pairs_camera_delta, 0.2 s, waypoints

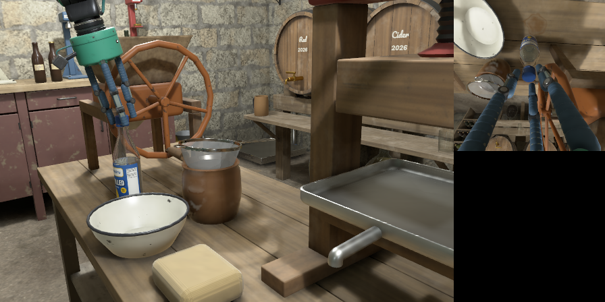R -248 -82 916, 23 89 39, -96 14 25, 43. Camera 387, -4 -96 -26

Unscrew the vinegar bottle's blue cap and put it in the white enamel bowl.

position x=+0 y=+0 z=+0 rotation rx=+0.0 ry=+1.9 rz=+0.4 grip=-29
